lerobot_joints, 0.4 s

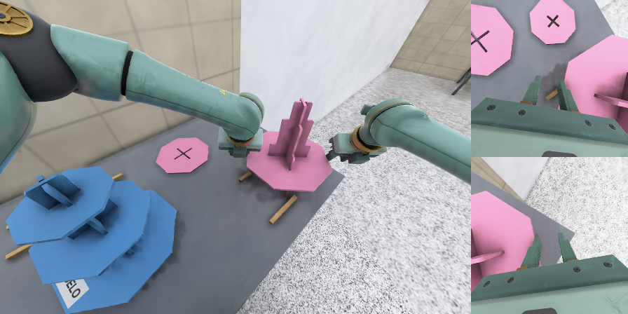R joints 69 61 -57 115 90 -103 -95, 540 -314 90, 43 -4 -90, -7 -100 1, 34. L joints 122 3 -121 92 104 -70 -72, 558 -11 95, 44 2 -90, -4 -100 -4, 34. Torso joints 269. Base. Head 0 46. Camera 176 -1 465, 70 0 -72, 0 -100 0
{"right_j1.pos": 69.2, "right_j2.pos": 60.8, "right_j3.pos": -57.2, "right_j4.pos": 115.4, "right_j5.pos": 90.1, "right_j6.pos": -103.0, "right_j7.pos": -95.5, "right_grip.pos": 31, "left_j1.pos": 122.3, "left_j2.pos": 2.6, "left_j3.pos": -121.2, "left_j4.pos": 91.7, "left_j5.pos": 103.7, "left_j6.pos": -70.4, "left_j7.pos": -71.8, "left_grip.pos": 31, "t1.pos": 269.1, "forward.pos": 0.0, "left.pos": 0.0, "turn_left.pos": 0.0, "pan.pos": -0.1, "tilt.pos": 45.7}

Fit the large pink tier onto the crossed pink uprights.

{"right_j1.pos": 62.3, "right_j2.pos": 59.2, "right_j3.pos": -56.1, "right_j4.pos": 114.1, "right_j5.pos": 83.0, "right_j6.pos": -96.7, "right_j7.pos": -98.7, "right_grip.pos": 33, "left_j1.pos": 117.3, "left_j2.pos": 1.2, "left_j3.pos": -122.9, "left_j4.pos": 90.6, "left_j5.pos": 97.0, "left_j6.pos": -66.7, "left_j7.pos": -69.3, "left_grip.pos": 33, "t1.pos": 269.9, "forward.pos": 0.1, "left.pos": 0.2, "turn_left.pos": 0.0, "pan.pos": 0.0, "tilt.pos": 45.7}
